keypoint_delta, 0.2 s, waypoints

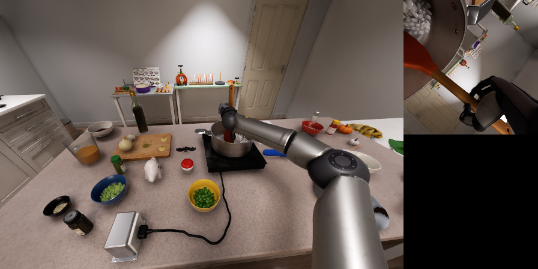R 146 285 614, 65 17 74, -75 0 66, 7, tips 13 25 90, 15 52 91, 5 38 53, -8 37 47. Base. Head -6 35. Camera 1465, 0 58 81, 100 0 0

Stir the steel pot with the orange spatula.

R515500478495501505506500496t504523486i505477484m500500500r500500500 B500500500
